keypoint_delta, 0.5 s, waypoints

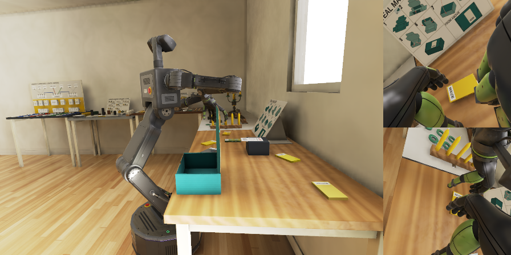R 113 209 1482, -8 99 -14, 57 16 81, 89, tips 15 -5 124, 21 98 126, 4 99 125, -12 99 122, -27 97 106. L 214 241 1591, -5 100 1, -98 -5 19, 80, tips 15 0 125, 21 -95 125, 4 -96 126, -12 -96 122, -28 -97 106. Base. Camera 360, -1 18 98, 100 4 0

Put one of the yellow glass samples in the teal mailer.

R501500499502501504497500497t500500500i500500500m500500500r500500500l500503499 L552514470512506515512496483t500502499i500499500m500500500r500500500l500500500 B500500500
